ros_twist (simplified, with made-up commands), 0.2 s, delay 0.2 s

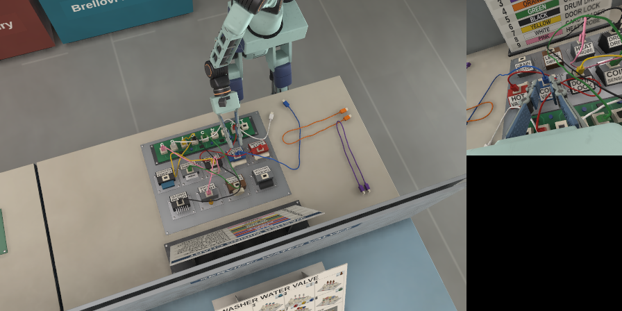R 444 -273 94, 81 -2 -59, -3 -100 -1, 24. Base. Camera 1022 -540 1550, -33 15 -93, 34 94 3

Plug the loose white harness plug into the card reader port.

twist: {linear: {x: -0.021, y: 0.057, z: 0.091}, angular: {x: 0.05, y: 0.78, z: -0.11}}
gripper: {position: 0.024}
cmd_vel: {linear: {x: 0.000, y: 0.000}, angular: {z: 0.00}}
